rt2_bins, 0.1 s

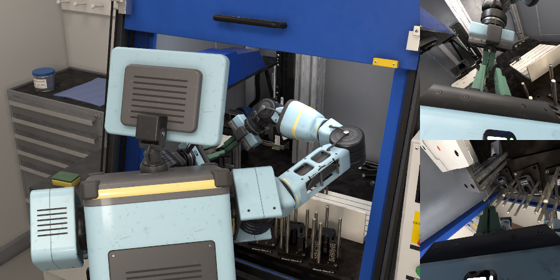R 507 -242 249, 23 70 -68, -60 -44 -66, 2. L 459 -217 275, 56 -83 -8, -64 -36 -68, 21. Base. Camera -1259 38 1083, 91 -12 -41, -14 -99 -2

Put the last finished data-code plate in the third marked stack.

0 128 128 128 128 128 128 254 128 128 128 126 127 128 255 128 128 128
